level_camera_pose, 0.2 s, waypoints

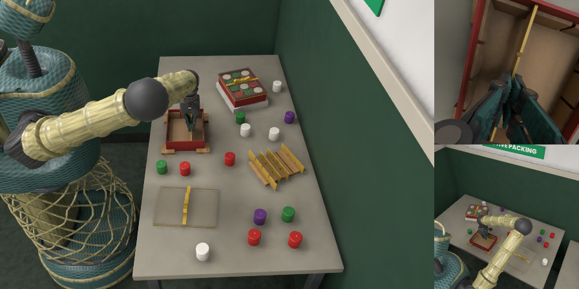R -101 1048 1164, 1 100 -2, -100 1 -5, 2. Base. Camera 1098, 1 71 71, 100 -1 0
R475762541501600498400501495002 B500500500

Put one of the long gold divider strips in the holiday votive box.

R475764541501600499400501495000
